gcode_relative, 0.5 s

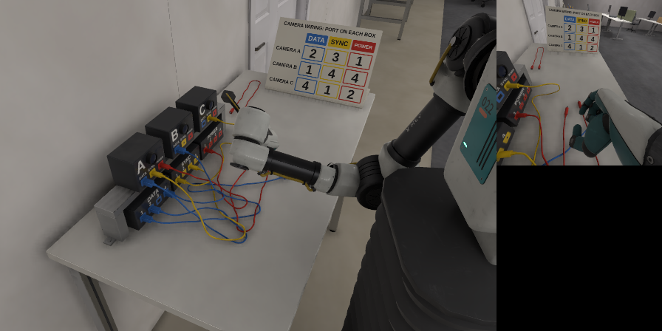R 436 -399 127, 39 -29 -87, -65 -76 -4, 11, tips 17 28 106, 18 65 108, 6 44 75, -10 40 66, -22 39 59. Base. Camera 363 434 722, 7 -78 -62, -100 -10 1

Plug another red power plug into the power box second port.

G91 G1 X-1.1 Y-1.8 Z-0.3 A0.0 B0.0 C0.0 S10.9
M100 (base) 1.6 2.0 -0.7
